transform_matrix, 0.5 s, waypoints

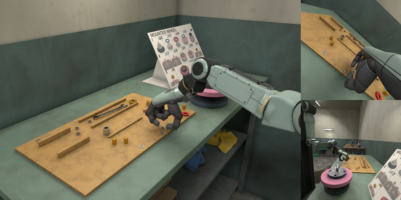R 522 64 27, 3 1 -100, 91 41 3, 13, tips 22 34 128, 23 79 130, 8 52 89, -13 48 80. Base. Camera -116 556 493, 75 -52 -41, -57 -83 0
matrix: -0.415 0.910 0.028 0.522 0.910 0.415 0.011 0.064 -0.001 0.030 -1.000 0.027; gripper: 0.013; thumb: 0.022 0.034 0.128; index: 0.023 0.079 0.130; middle: 0.008 0.052 0.089; ring: -0.013 0.048 0.080
base: 0.000 0.000 0.000

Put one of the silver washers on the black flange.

matrix: -0.407 0.913 0.038 0.520 0.913 0.406 0.024 0.071 0.006 0.045 -0.999 0.006; thumb: 0.023 0.034 0.128; middle: 0.008 0.052 0.090; ring: -0.013 0.049 0.080
